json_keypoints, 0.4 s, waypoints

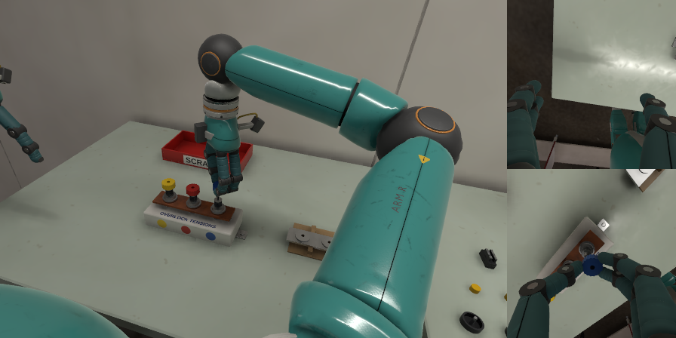R 488 -85 133, 0 1 -100, -79 -62 -1, 17, tips 0 -18 144, 12 16 145, -12 16 146. L 431 319 180, 0 0 -100, 0 -100 0, 126, tips 0 75 145, 12 -74 147, -12 -74 147. Base. Camera 23 -199 482, 83 9 -55, 15 -99 6
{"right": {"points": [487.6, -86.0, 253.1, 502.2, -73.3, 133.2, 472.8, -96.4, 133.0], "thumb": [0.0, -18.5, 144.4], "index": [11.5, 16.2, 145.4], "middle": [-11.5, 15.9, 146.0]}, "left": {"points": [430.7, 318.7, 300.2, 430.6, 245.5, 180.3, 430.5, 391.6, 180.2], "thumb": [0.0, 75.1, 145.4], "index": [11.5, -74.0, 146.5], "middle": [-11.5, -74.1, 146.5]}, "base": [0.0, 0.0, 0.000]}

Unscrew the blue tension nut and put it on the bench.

{"right": {"points": [421.3, -125.7, 258.0, 432.3, -126.1, 138.0, 409.4, -123.3, 138.1], "thumb": [0.0, -8.0, 140.5], "index": [11.5, 8.3, 142.6], "middle": [-11.5, 8.0, 143.4]}, "left": {"points": [430.5, 318.3, 300.4, 430.4, 245.3, 180.4, 430.4, 391.4, 180.4]}}
